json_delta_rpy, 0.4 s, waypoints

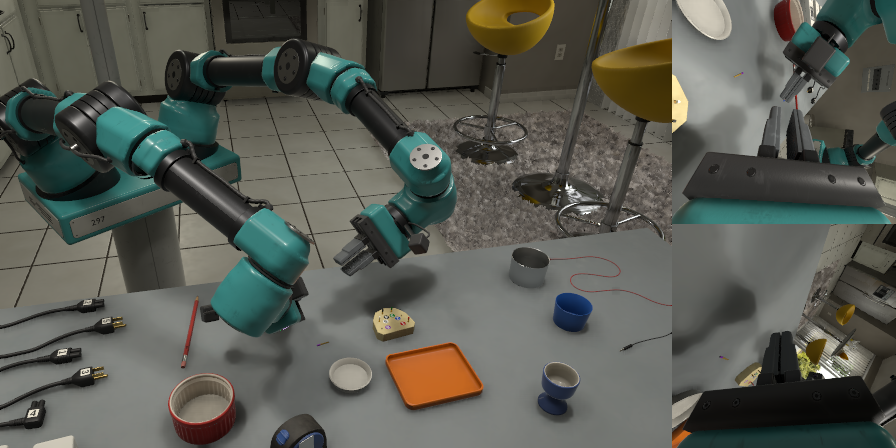R 744 -81 867, -43 66 -62, -74 15 66, 0. L 786 13 914, -19 -88 -44, -56 -27 79, 12. Camera 1306 -514 1451, -61 59 -53, 69 72 1

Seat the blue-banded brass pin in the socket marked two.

{"right": {"position": {"x": -23.6, "y": 31.7, "z": 7.8}, "rotation": {"roll": 14.3, "pitch": 10.9, "yaw": -1.3}}, "left": {"position": {"x": -25.4, "y": -29.2, "z": -11.8}, "rotation": {"roll": -8.9, "pitch": 0.0, "yaw": -8.8}}}
